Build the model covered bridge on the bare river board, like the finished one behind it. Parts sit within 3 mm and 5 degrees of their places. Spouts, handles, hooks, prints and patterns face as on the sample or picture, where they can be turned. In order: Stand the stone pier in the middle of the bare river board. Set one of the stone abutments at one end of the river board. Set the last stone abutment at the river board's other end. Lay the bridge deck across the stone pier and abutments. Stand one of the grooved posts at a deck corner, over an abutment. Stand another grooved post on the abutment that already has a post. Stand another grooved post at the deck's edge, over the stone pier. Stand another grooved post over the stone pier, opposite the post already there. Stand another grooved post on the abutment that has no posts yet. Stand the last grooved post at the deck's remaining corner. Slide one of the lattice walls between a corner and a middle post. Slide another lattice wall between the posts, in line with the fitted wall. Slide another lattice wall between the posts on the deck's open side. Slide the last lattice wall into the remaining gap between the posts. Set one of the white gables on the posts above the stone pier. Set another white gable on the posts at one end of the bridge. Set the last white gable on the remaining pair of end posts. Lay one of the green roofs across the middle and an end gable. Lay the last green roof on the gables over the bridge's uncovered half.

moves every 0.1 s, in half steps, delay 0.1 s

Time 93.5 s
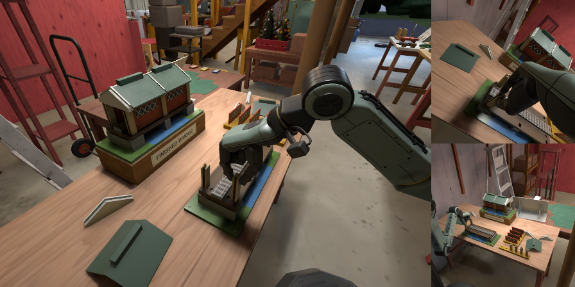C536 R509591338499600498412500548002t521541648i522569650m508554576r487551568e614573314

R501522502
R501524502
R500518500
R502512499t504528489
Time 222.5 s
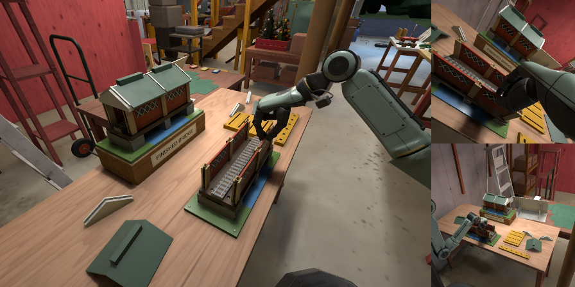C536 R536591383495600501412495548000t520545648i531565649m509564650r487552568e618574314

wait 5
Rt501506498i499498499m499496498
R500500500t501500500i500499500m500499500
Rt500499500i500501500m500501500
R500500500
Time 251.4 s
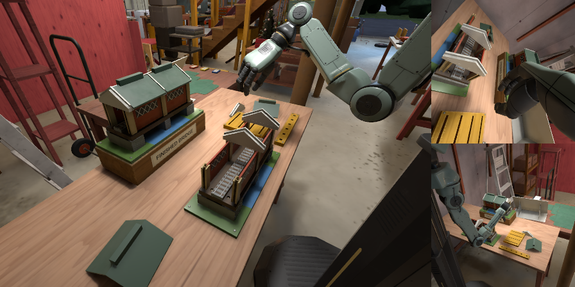C536 R529573435481595525416498445032t519531648i531581650m508582650r487548579e606559380

R484522573495534494500
R486522571496536496500
R489522569495536497500
R493524565495536497500
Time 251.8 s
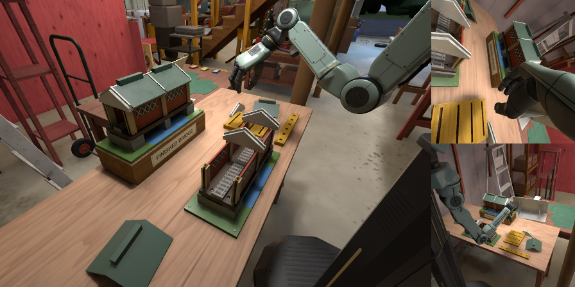C536 R526578451492597523405500470032t519531648i531581650m508582650r487548579e602557387

R495524563493534498500
R496522562493534501500
R499522559493536504500
R502524557493536504500
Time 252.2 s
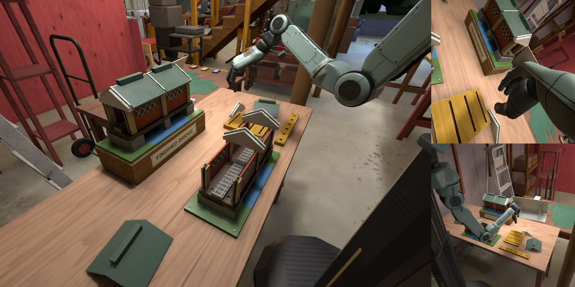C536 R525583465499598518400499496032t519531648i531581650m508582650r487548579e600555393

R504524555493534504500
R505524554493534501500
R505524554493536501500
R505524554493536504500
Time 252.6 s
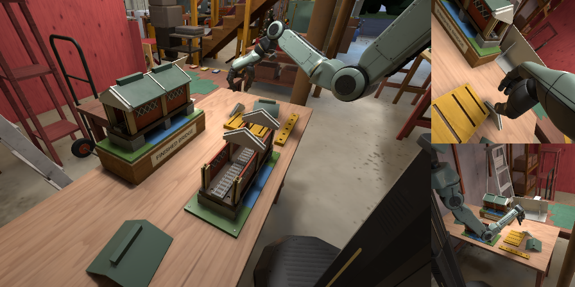C536 R526588477501599511403499523032t519531648i531581650m508582650r487548579e599553397

R508524554493534504500
R508522551494534503500
R507522544493536501500
R504522537493534501500
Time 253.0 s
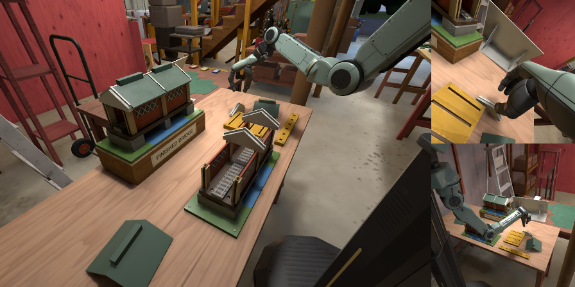C536 R527593489501600503412499548032t519531648i531581650m508582650r487548579e597550402

R504538531496522501500
R503552527499512501500
R503552516
R503540506
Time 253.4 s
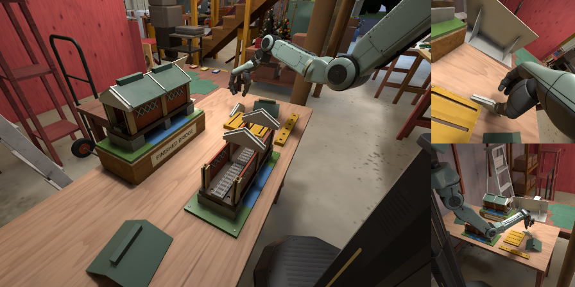C536 R528602495500600499421501561032t519531648i531581650m508582650r487548579e596548406

R501522499
hold
hold
R500500500
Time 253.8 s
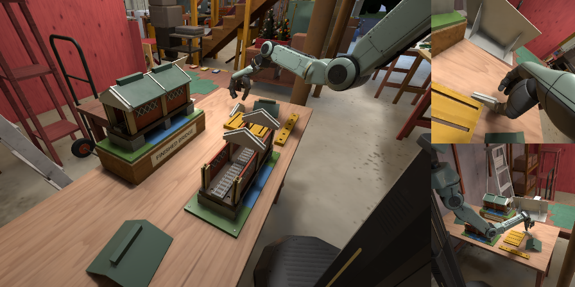C536 R528606495500600500421500561032t519531648i531581650m508582650r487548579e596548406

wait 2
R499514499
R497530500
R497538500
R500540500t500501500i500498500m500498500
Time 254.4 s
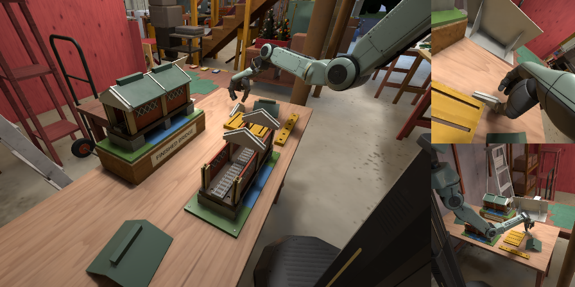C536 R528610495500600500421501561032t519531648i531581650m508582650r487548579e596548406

R500540500501500501500t500504500i500495500m500495500
R500534500i500495500m500495500
R500524500t500504500i500495500m500494500
R500514500t500503500i500495500m500494500
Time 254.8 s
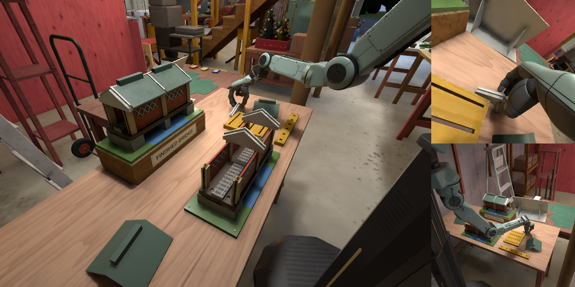C536 R528618495500600500421500561025t519534648i531577650m508578650r487548579e595547406

R500506500t500503500i500495500m500494500
Rt500503501i500494500m500494500
Rt500504501i500494500m500494500
Rt500501500i500499500m500499500
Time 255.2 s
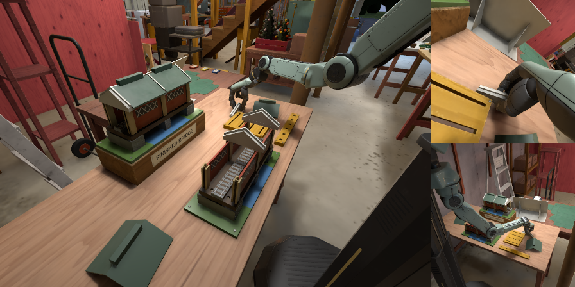C536 R528620496500600500421500561016t520536649i531572650m508571650r487548579e595547407

R501502499t500506498i499498499m500498498r500500499
Rt501510496i499497498m500496497r500500497
Rt501512496i499495498m500494497r500500496
hold
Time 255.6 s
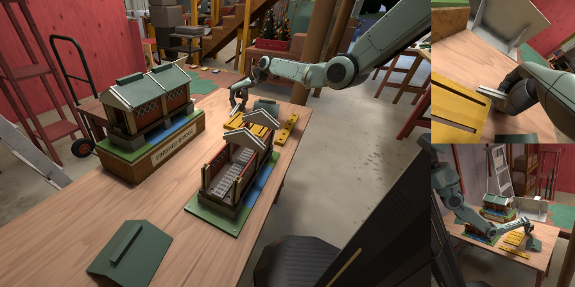C536 R528620495500600500421500561014t519537649i531571650m508571650r487549578e595547407

R500496500t501511497i499493498r500500497
R500478500m500493497r500500497
R500458500r500500497
R500432500i499494498r500501497
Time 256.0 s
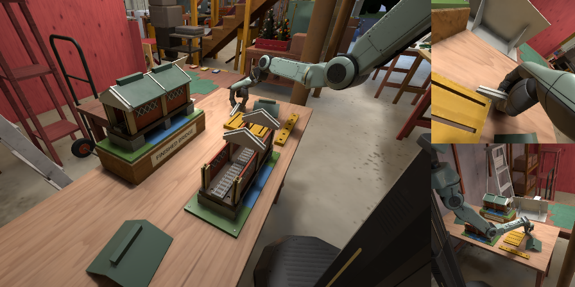C536 R528618495500600500421500561013t520538648i531570650m508570650r487549574e596548406

R500412500m499494498r500501497
R500400497
R498398491r500501497
R492398483
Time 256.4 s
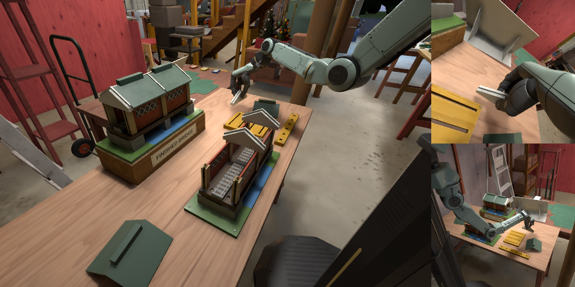C536 R528600495500600501421499561013t520538648i531570650m508570650r487550570e596548405

R489402472
R485410457497498500500r500502499
R479422444497494500500
R478440439499480499500
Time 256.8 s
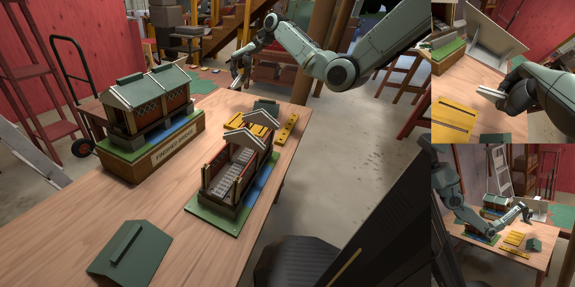C536 R526579489499600501420499561013t520538648i531570650m508570650r487551568e595548404

R479458441499468499500
R477470435497464500500
R474478426497464500500
R469484415499464499500
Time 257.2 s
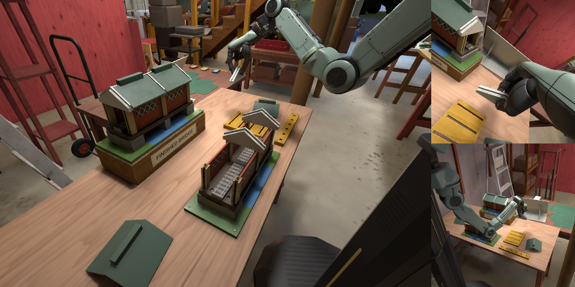C536 R521568475500600500410499543013t520538648i531570650m508570650r487552568e593549402

R466490407500462500500
R466496402499464501500
R467500400497466500500
R470502401497464500500
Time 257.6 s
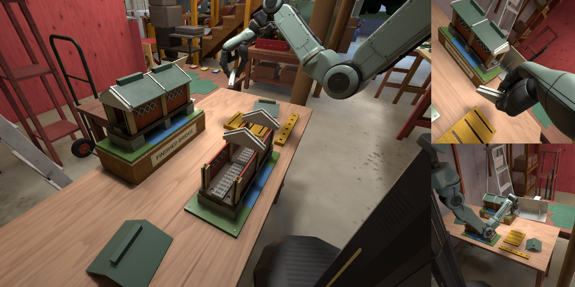C536 R514566455500600501402499517013t520538648i531570650m508570650r487552568e591551396

R473502398497464500500
R475500397497466500500
R476500395499466499500
R479500395500466500500
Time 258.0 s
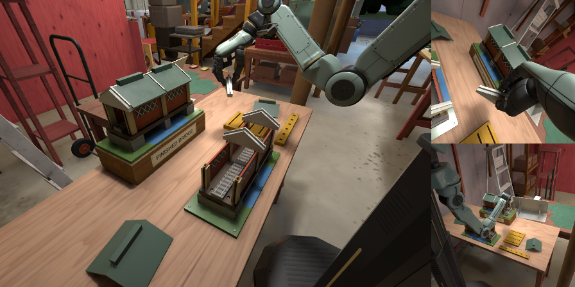C536 R507566433500600500400500491013t520538648i531570650m508570650r487552568e590553389

R480500397499466501500
R485502396497466500500
R488502396497468500500
R489500395497468500500
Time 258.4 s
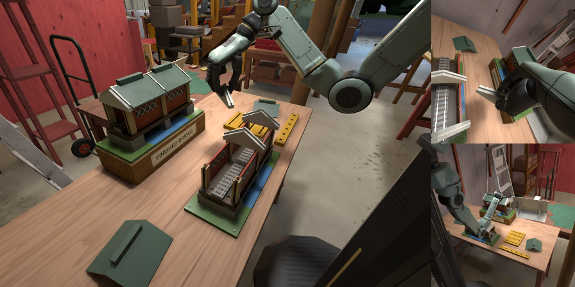C536 R503566410500600501406500466013t520538648i531570650m508570650r487552568e589555382

R491500393497468500500
R495500395497468500500
R496500396499468501500
R496500396499468501500
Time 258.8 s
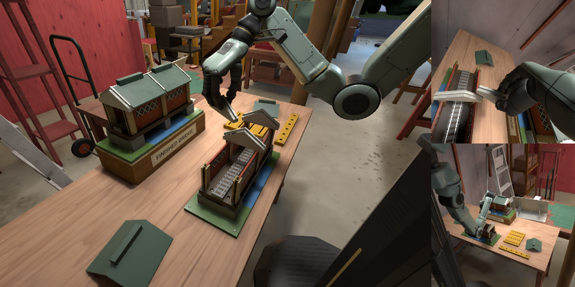C536 R501566386500600500417500444013t520538648i531570650m508570650r487552568e588556376

R495500395499470499500
R495500395499470499500
R496500399497468500500
R496504415497468500500
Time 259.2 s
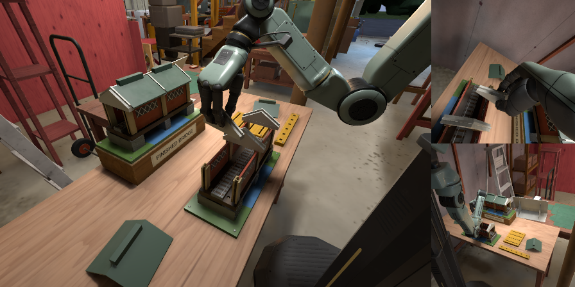C536 R500566363500600501433501426013t520538648i531570650m508570650r487552568e586556369

R497512430499470501500
R499532445499482501500
R498552456
R499552474
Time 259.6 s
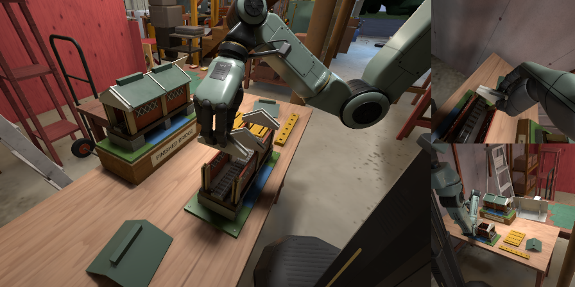C536 R500569346500600501450500414013t520538648i531570650m508570650r487552568e584555365

R500538492
R500522500
hold
hold
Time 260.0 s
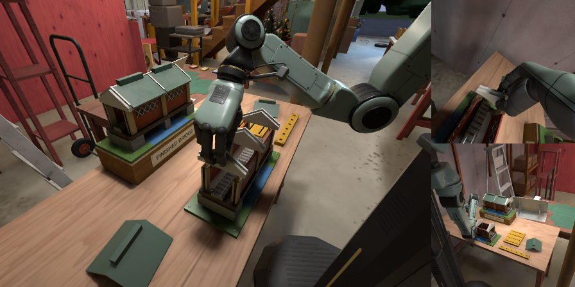C536 R500578343500600500450500414013t520538648i531570650m508570650r487552568e588557363

hold
hold
R503504500499498501500
R503508500499496501500
R500510500
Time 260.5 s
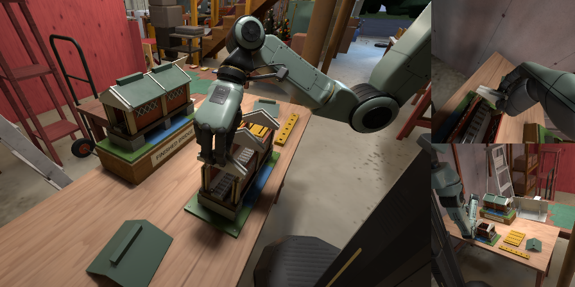C536 R499578343500600500450500414013t520538648i531570650m508570650r487552568e588557363

R500512500
R501512499
R500512500
R501512501
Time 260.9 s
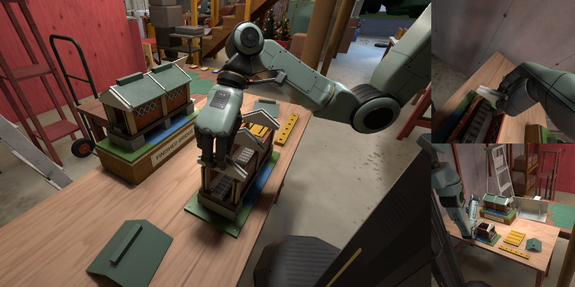C536 R500581342499600499451499413013t520538648i531570650m508570650r487552568e589557363

R501512501
R500508500
hold
hold
